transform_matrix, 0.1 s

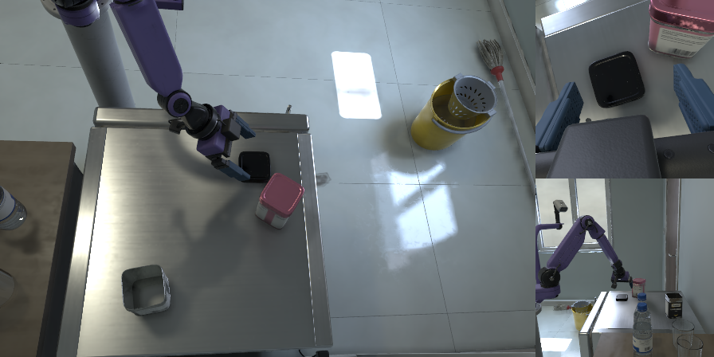R 417 398 956, 9 64 -76, 99 -15 -1, 94. Camera 813 323 1726, -40 14 -91, 5 99 14
matrix: 0.119 0.989 0.088 0.417 0.753 -0.148 0.641 0.398 0.647 -0.010 -0.762 0.956; gripper: 0.094

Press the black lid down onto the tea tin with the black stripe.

matrix: 0.037 0.999 0.019 0.405 0.762 -0.040 0.646 0.390 0.646 -0.010 -0.763 0.924
